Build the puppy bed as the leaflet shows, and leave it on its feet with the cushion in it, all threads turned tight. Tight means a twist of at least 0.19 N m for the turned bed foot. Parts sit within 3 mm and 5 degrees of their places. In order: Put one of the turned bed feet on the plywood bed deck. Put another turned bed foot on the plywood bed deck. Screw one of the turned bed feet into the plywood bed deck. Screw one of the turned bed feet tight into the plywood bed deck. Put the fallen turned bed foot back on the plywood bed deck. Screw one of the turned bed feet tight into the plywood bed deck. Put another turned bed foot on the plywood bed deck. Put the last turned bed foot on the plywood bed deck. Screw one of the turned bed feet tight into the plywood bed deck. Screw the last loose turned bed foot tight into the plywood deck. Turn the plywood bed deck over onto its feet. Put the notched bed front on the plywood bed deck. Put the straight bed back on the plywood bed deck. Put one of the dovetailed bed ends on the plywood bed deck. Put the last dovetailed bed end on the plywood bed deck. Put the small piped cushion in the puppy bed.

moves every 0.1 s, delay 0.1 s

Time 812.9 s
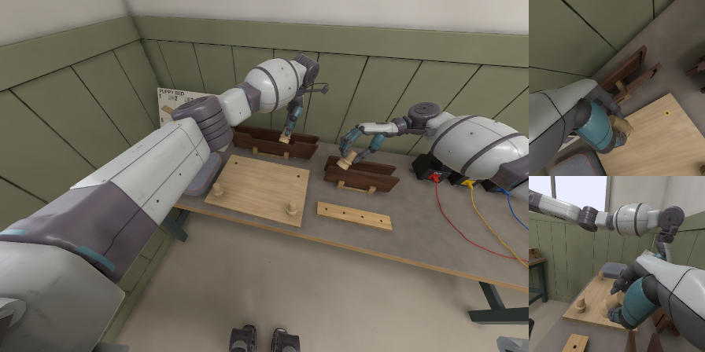C550 R576615376453581467413463533025t521534653i534580655m508580654e647573282 L519620422469579447499444417026t522467653i534421655m508420654e456562344 E505550

R453518521508499490500e482503524 L431512510519475505500
R454522519509502487500e486500518 L431517501521476502500
R457526517511505484500e491497513 L432521493523478499500
R461527516512507482500e493493511 L435521487524479496500
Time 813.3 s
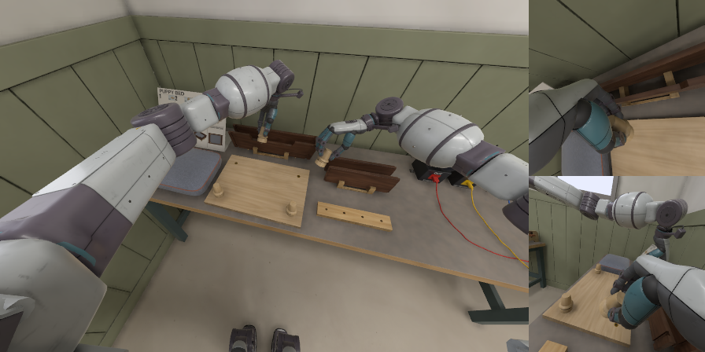C550 R557624385465590475408473529025t521534653i534580655m508580654e640573291 L492626426482590461532468411026t522467653i534421655m508420654e424570340 E505550

R466529514513509480500e494490510 L437525481524481494500
R470527512513509480500e494488511 L441525479523484493500
R477523510512508482500e495487511 L451522480519487494500
R484518507509507486500 L465518484513491495500
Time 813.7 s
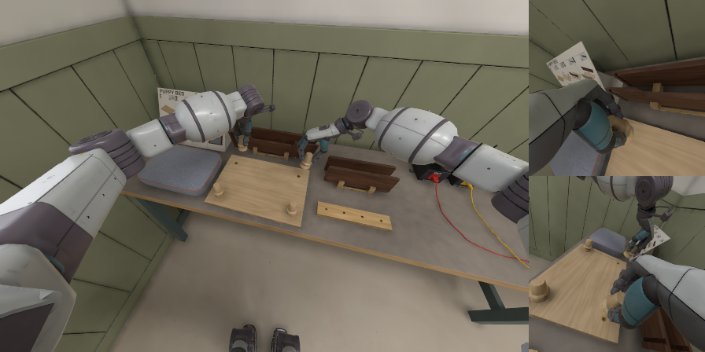C550 R545636392490599493407494537025t521534653i534580655m508580654e637569297 L468636420496600491553495415026t522467653i534421655m508420654e392580326 E505550

R493510504505504492500 L483509492507495498500
hold
hold
hold
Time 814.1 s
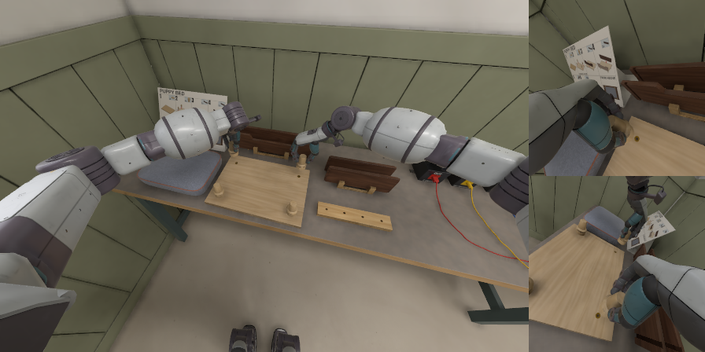C550 R542639394500600499409501541025t521534653i534580655m508580654e636567299 L461639417500600501559501419026t522467653i534421655m508420654e387582322 E505550

hold
R498499500501500500500
R498499499 L499500500t502464486m500517492
R499499499 L499500500
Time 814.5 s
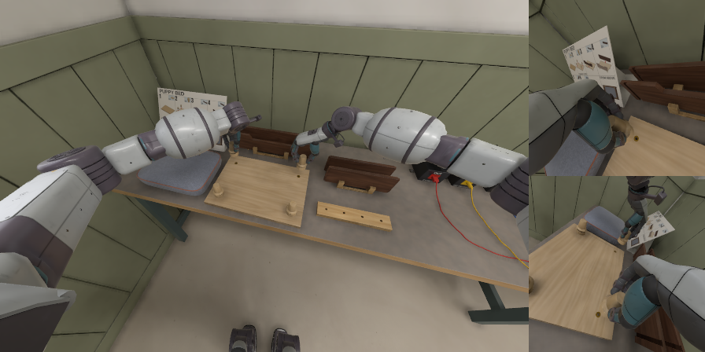C550 R542639394500600500409500541025t521534653i534580655m508580654e636567298 L461640417500600500559500419026t522467653i534421655m508420654e387582322 E505550

hold
hold
hold
R500513500 L501512500502500500500e500503499
